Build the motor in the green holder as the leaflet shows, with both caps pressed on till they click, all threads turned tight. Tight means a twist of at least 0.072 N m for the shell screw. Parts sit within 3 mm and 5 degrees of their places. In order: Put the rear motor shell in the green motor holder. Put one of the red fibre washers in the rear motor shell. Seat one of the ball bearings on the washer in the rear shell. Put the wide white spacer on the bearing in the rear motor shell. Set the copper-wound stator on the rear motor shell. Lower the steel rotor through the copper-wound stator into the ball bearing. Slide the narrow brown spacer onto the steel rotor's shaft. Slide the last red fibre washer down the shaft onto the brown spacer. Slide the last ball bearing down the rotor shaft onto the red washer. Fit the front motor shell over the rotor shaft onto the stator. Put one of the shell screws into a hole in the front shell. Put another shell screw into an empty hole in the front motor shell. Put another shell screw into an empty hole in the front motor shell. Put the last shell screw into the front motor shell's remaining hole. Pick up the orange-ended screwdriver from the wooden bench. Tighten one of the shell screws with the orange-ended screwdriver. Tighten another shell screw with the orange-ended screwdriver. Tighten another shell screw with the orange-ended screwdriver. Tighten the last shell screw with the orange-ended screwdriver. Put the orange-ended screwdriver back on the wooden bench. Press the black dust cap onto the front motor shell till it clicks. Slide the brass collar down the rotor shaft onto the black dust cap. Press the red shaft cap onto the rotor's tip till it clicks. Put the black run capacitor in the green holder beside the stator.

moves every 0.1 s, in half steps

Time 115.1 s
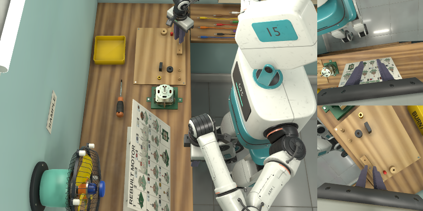C563 R527881534500600500430500572020e595788553 L535827363500600500498500400051e564779296

hold
hold
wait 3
R500508500
R499518502
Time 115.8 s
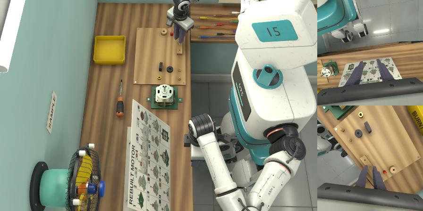C563 R527881534500600500430500572020e595788553 L535827362500600500498500400051e564779296

R499524502
R500526500
R500520500
R500514500
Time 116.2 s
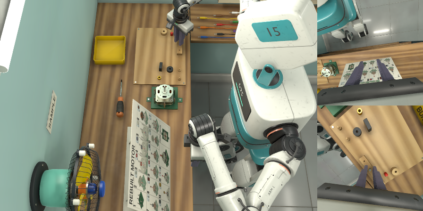C563 R527886534500600500430500572020e593789553 L535827363500600500498500400051e564779296

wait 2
R499500502
hold
R500500500500500500480
hold
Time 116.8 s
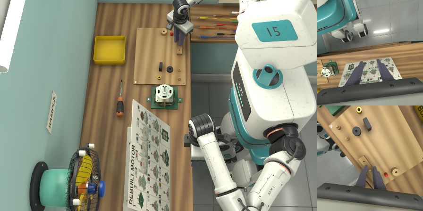C563 R527887534500600500430500572020e592789553 L535827363500600500498500400051e564779296

hold
hold
hold
hold
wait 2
